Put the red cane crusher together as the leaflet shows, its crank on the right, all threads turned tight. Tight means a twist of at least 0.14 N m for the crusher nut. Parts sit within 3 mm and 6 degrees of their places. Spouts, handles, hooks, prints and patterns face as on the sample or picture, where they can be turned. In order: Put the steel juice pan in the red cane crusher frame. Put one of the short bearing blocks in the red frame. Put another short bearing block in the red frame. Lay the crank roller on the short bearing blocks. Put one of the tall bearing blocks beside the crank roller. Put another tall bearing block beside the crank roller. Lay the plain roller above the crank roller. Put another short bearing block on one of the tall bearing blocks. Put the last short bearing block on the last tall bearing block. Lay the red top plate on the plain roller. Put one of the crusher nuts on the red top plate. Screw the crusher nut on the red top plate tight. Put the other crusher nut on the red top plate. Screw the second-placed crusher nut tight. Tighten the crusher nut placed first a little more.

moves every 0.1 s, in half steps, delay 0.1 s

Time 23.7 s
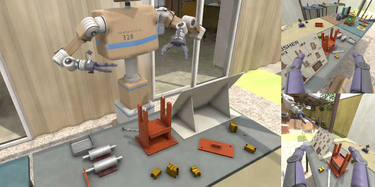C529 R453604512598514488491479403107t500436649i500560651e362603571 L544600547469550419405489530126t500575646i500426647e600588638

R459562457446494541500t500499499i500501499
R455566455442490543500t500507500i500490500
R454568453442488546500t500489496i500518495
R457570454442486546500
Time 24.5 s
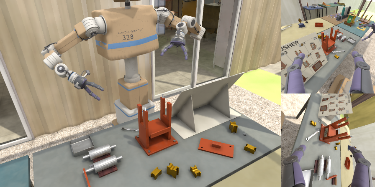C529 R434635492578559478543425450124t500429646i500570647e356589556 L544600547469550419405489530126t500575646i500426647e600588638

R457568454452470551500
R458570455453466553500
R457570454456464554500
R457570454460464553500e512466443
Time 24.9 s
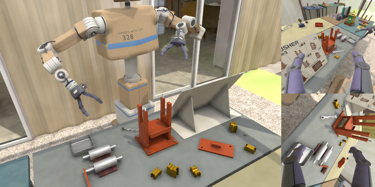C529 R425650481559576472577437489124t500429646i500570647e356583547 L544600547469550419405489530126t500575646i500426647e600588638

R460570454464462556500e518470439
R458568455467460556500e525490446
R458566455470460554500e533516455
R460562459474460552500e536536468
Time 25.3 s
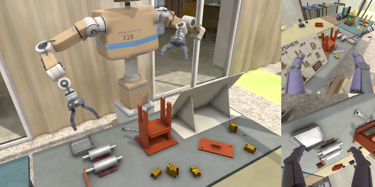C529 R415666471535587466593472525124t500429646i500570647e361581536 L544600546469550419405489530126t500575646i500426647e600588638

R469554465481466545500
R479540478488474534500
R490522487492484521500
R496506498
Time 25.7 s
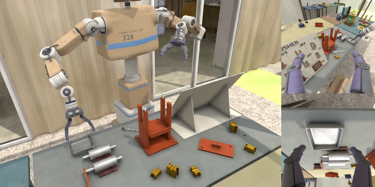C529 R409676465520591463589499546124t500429646i500570646e367587532 L544600546469550419405489530126t500575646i500426647e600588637

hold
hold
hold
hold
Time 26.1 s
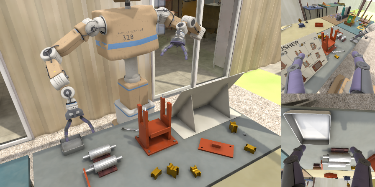C529 R409676464519591462589500546124t500429646i500570646e367588532 L544600547469550419405489530126t500575646i500426647e600588638

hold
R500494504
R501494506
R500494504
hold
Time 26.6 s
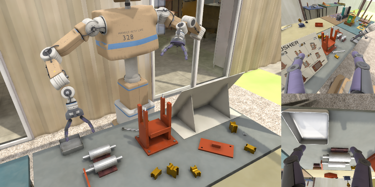C529 R409676465519591462589500546124t500429646i500570646e367587532 L544600546469550419405489530126t500575646i500426647e600588638

hold
R493492526502510503500
R482488551506520506500
R471482575511530507500
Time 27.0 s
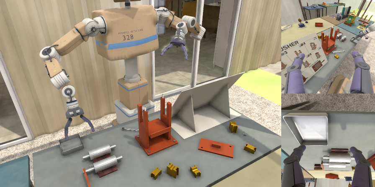C529 R407675469515592463592501539124t500429646i500570646e364585533 L544600546469550419405489530126t500575646i500426647e600588638

R467482587521536508500
R468484581535534507500
R470488568548528505500
R474490556560524505500e542524462
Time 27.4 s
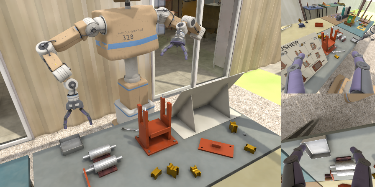C529 R400672485504598482598499518124t500429646i500570646e363579532 L544600547469550419405489530126t500575646i500426647e600588637

R478492552566522504500e560530446
R488490541559516503500e563510439
R492492533547512504500e560486437
R494492528538510504500e557472441
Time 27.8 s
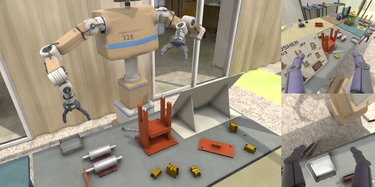C529 R397672495502598521600497504124t500429646i500570646e373581521 L544600546469550419405489530126t500575646i500426647e600588638

R490492525534510505500e558476445
R490492522531508504500e564486451
R491494515522504505500e553492464
R494494506
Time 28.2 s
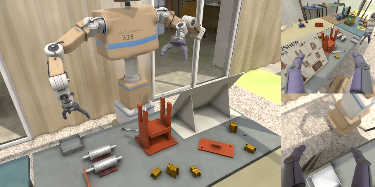C529 R395671499502591541600499498124t500429646i500570646e384577512 L544600546469550419405489530126t500575646i500426647e600588638

hold
hold
R500496504500500500500
hold
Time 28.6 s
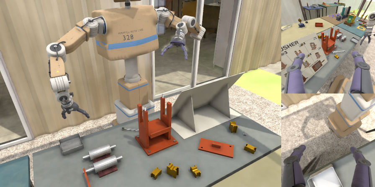C529 R395671499501591542600500498124t500429646i500570646e385576512 L544600547469550419405489530126t500575646i500426647e600588638

B500499501
R500498504 B501495509
B503487522
B506477538
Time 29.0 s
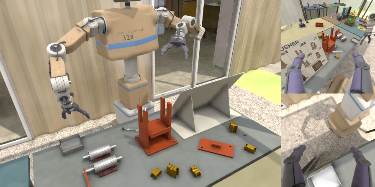C529 R397670496499591542600500501124t500429646i500570646e386577507 L545600547471550418404489527126t500575646i500426647e598588639

B508470550
B510463562
B512458570
B513455575
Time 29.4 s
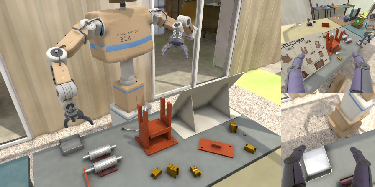C529 R409670472493591541598500518124t500429646i500570646e396577482 L546600548485550415401489510126t500575646i500426647e582588648

B512456575
B512457573
B511460568
B509466557
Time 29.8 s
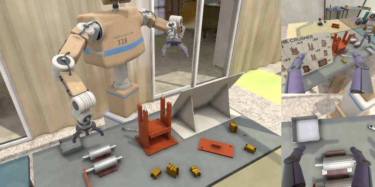C529 R428671447484591539593500537124t500429646i500570646e414577455 L547600550503550413401489490126t500575646i500426647e562588656

B507473546
B505481531
B503490516
hold
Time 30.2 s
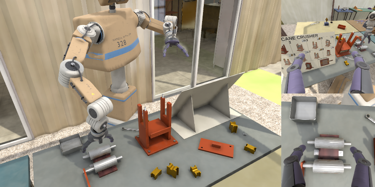C529 R440671436480591537588500547124t500429646i500570646e425576443 L548600550512550414403489480126t500575646i500426647e552588658

hold
hold
hold
hold
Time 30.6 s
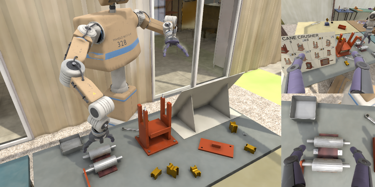C529 R440671437480591537589500546124t500429646i500570646e425577443 L548600551512550414403489480126t500575646i500426647e552588657

hold
hold
hold
R495490508503492501500
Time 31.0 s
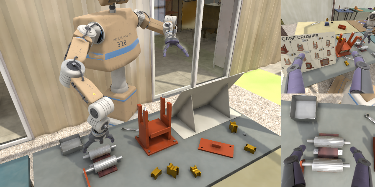C529 R440671437480591537589500546124t500429646i500570646e425577443 L548600551512550414403489480126t500575646i500426647e552588657

R492486510504482502500
R483488518502470499500e496478493
R475494528498462497500e472466494
R464502541494454494500e453470496
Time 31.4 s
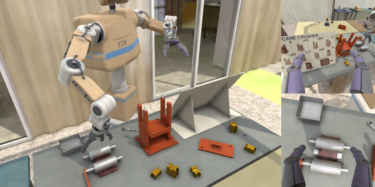C529 R437669440474590534578499563124t500429646i500570646e423572442 L548600551512550414403489480126t500575646i500426647e552588657

R458508550490448495500e452480499
R458508554489444497500
R458508554491444501500
R452508551493442504500
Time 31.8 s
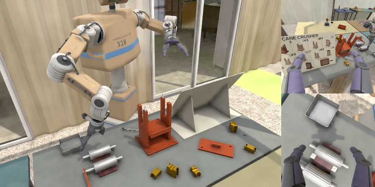C529 R428672449466593515548504588124t500429646i500570646e414570442 L548600551512550414403489480126t500575646i500426647e552588657

R447506547497440502500
R441506542501440502500
R435506536503440501500
R430506535504440502500
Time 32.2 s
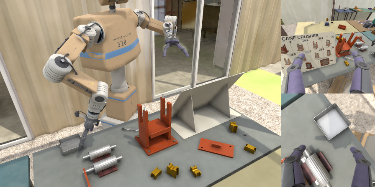C529 R416674457461592498506505600124t500429646i500570646e410571443 L548600551512550414403489480126t500575646i500426647e552588657

R431506534502442503500
R436506533503444505500
R439504531503446505500
R451502524503458505500
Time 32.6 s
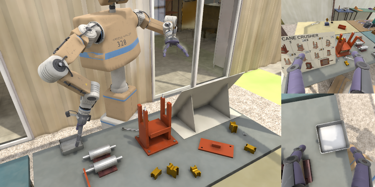C529 R403675463462591485466502594124t500429646i500570646e406572444 L548600551512550414403489480126t500575646i500426647e552588657

R464500518500470504500
R482500509499486503500
hold
hold
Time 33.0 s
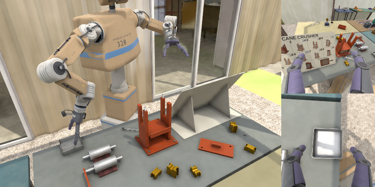C529 R398676465463591480453500588124t500429646i500570646e405574445 L548600551512550414403489480126t500575646i500426647e552588657

R499498503500500500500
R498500501t500502500i500499500
R496516500t500506501i500493502
R494534499500498500500t500501500i500499500
R497548499t500505501i500492502
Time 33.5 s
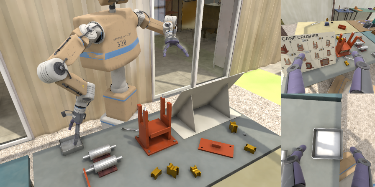C529 R398678465462590480453500588118t500433646i500567647e406576445 L548600551512550414403489480126t500575646i500426647e552588657

R497548499t500499500i500501499
R498536501
R499520503
R499508503
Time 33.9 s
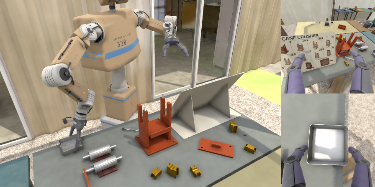C529 R397687464463590480452500588117t500433646i500567647e408581446 L548600551512550414403489480126t500575646i500426647e552588657

R499502503
hold
Rt500505500i500495500
hold
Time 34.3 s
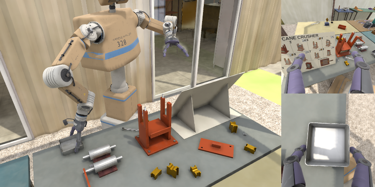C529 R397688465463591480452500588116t500434646i500566647e408581446 L548600551512550414403489480126t500575646i500426647e552588657

Ri500495500
Ri500495500
Rt500498500i500499500
Rt500507502i500486502
Rt500517502i500472502
Rt500525502i500462500
hold
Rt500525501i500462498
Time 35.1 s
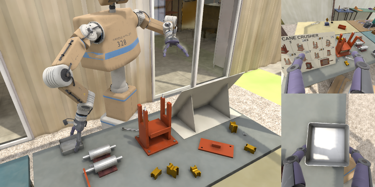C529 R397688465463591480452500588105t500438647i500560647e408581446 L548600551512550414403489480126t500575646i500426647e552588657

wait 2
R500488504
R507476507499498503500
R526464515501490509500
R549456526503478517500e587538500
R579454536508468521500e641544506
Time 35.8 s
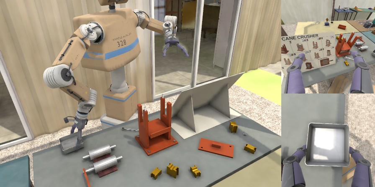C529 R401684466461589479448497585105t500438647i500560647e416584446 L547600551512550414403489480126t500575646i500426647e552588657

R602454538515458521500e677522515
R609460538525456513500e657480513
R609464538535456504500e615446506
R609468545539454494500e579446505
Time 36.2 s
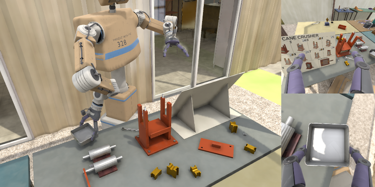C529 R422676474458588480427480566105t500438647i500560647e445581447 L548600551512550414403489480126t500575646i500426647e552588657

R609470550537452491500e559460508
R612470555530450491500e568472521
R613472557522450491500e590466538
R612472558517450489500e595464549
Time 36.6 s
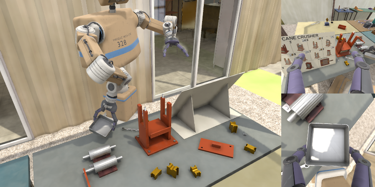C529 R445670484468594489409473530105t500438647i500560647e461574452 L548600551512550414403489480126t500575646i500426647e552588657

R610472556513448490500e587466552
R608472555510448489500e582462560
R603474549503450486500e578456564
R595476535493454478500e568464571
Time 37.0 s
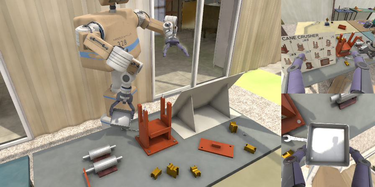C529 R469665496480597487403479492105t500438647i500560647e479566464 L548600551512550414403489480126t500575646i500426647e552588657

R582480522483458473500e562470577
R572484509475462468500e561472589
R565486502473466468500e555474600
R548490498476474473500e542482589
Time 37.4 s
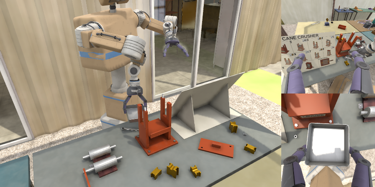C529 R487662499504596472407494465105t500438647i500560647e491561482 L548600551512550414403489480126t500575646i500426647e552588657

R532492499481482481500e525498570
R515494498488490489500e513502536
Re504502514
R497496499
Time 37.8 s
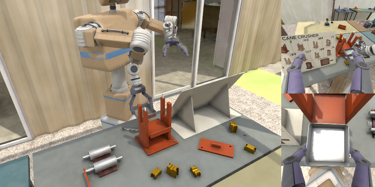C529 R494661498519591462411500454105t500438647i500560647e495560492 L548600551512550414403489480126t500575646i500426647e552588657

hold
R497496499
R500498493
R505500485499500498500
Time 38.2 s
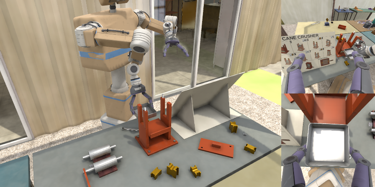C529 R494661498519590462411500455105t500438647i500560647e495560492 L548600551512550414403489480126t500575646i500426647e552588657

R510502475496500498500
R512504466495500496500
R517502459
R518500453
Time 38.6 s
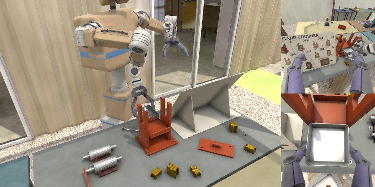C529 R497662491521589460411500455105t500438647i500560647e493560487 L548600551512550414403489480126t500575646i500426647e552588657

R520498452
R519498455e475494445
R518498461e473502449
R513500468e477504460
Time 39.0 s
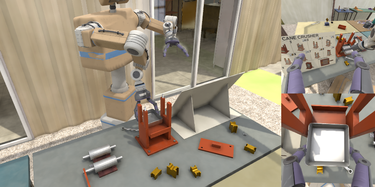C529 R502663482520589460411500455105t500438647i500560647e488559476 L548600551512550414403489480126t500575646i500426647e552588657

R509500480e484506475
R504500491t500519501i500471500e487512482
Rt500506501i500490501
Rt500499500i500501500
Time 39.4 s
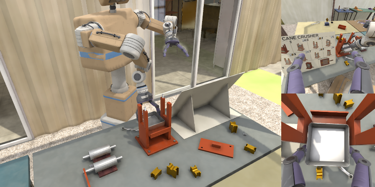C529 R503664479521589460411500455106t500438646i500560647e486561472 L548600551512550414403489480126t500575646i500426647e552588657

Rt500497500i500503500
Rt500495500i500504500
Rt500495500i500506500
R497498499t500497500i500504500
hold
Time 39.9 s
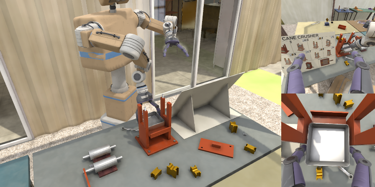C529 R503663479521589460411500455119t500431646i500567647e486561472 L548600551512550414403489480126t500575646i500426647e552588657

hold
hold
R497498502
R494498509
R488496519
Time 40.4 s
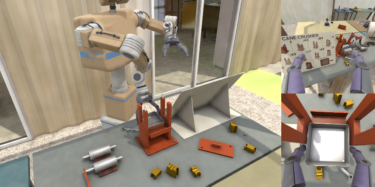C529 R503664479521589460411500455120t500431646i500568647e486561473 L548600551512550414403489480126t500575646i500426647e552588657

R485496528
R482498532
R483498529
R485498521
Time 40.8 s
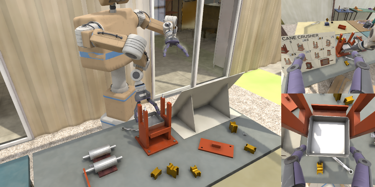C529 R500663485521589460411500455120t500431646i500568647e489563478 L548600551512550414403489480126t500575646i500426647e552588657

R490498511
R495498503
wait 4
R494498499
hold
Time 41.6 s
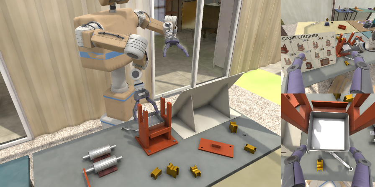C529 R499663487521589460411500455120t500431646i500568647e489563479 L548600551512550414403489480126t500575646i500426647e552588657

hold
R497498499
hold
Rt500506500i500495500
hold
R498500501i500495500
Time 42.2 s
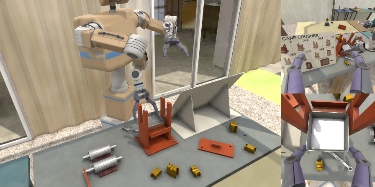C529 R499663487521589460411500455114t500434647i500565647e489563479 L548600551512550414403489480126t500575646i500426647e552588657

Rt500497500i500495500
R497498499t500497500i500499500
Rt500502500i500494501
Rt500509501i500488502
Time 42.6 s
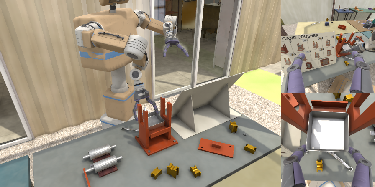C529 R499664487521589460411500455111t500433646i500561647e489564479 L548600551512550414403489480126t500575646i500426647e552588657

Rt500512502i500484502
R500496496499500498500
R502496492t500510501i500485501
R505496485
R507498481
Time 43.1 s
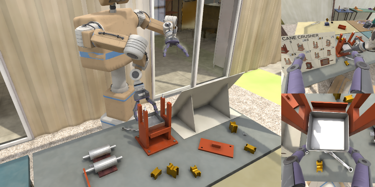C529 R500664485521589459411500455107t500437646i500560647e489563478 L548600551512550414403489480126t500575646i500426647e552588657

R508498479
R508496476
R508496479
R508496479
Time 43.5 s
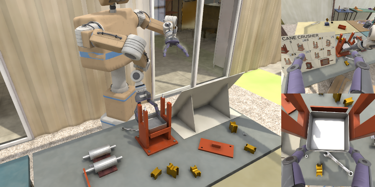C529 R502664481521589459411500455107t500437646i500560647e486562474 L548600551512550414403489480126t500575646i500426647e552588657

R507496484
R503496489
hold
hold
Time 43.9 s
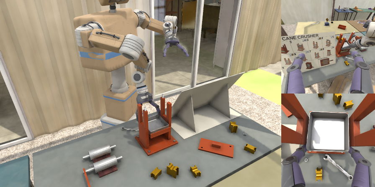C529 R503664478521589459411500455107t500437646i500560647e485561472 L548600551512550414403489480126t500575646i500426647e552588657

hold
R498498497500498500500
R500498496
hold
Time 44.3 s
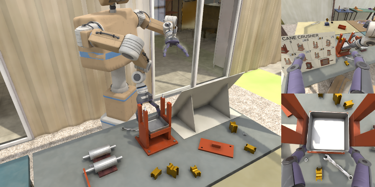C529 R503664478521589460411500455107t500437646i500560647e485561471 L548600551512550414403489480126t500575646i500426647e552588657

hold
R498498497499498498500t500507501i500488501
Rt500502501i500496501
Rt500499500i500501500
R496496498t500497500i500503500
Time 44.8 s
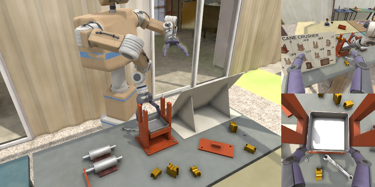C529 R503664478521589460411500455109t500435646i500561646e485561471 L548600551512550414403489480126t500575646i500426647e552588657

R492494505t500495500i500505500
R486490516t500495500i500508500
R482486528502502496500t500498500
R481484533503510493500t500508500i500493500
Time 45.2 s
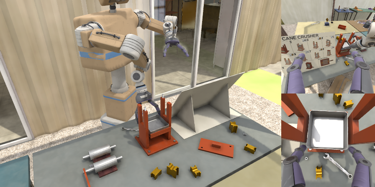C529 R502662481522589460411502455122t500430646i500569646e486561473 L548600551512550414403489480126t500575646i500426647e552588657

R484484531508524490500t500516500i500487500
R488488526512538485500t500513500i500488500e508496514
R491494520516550480500t500507500i500488500e511484517
R492502517517558478500t500503500i500488500e511490514
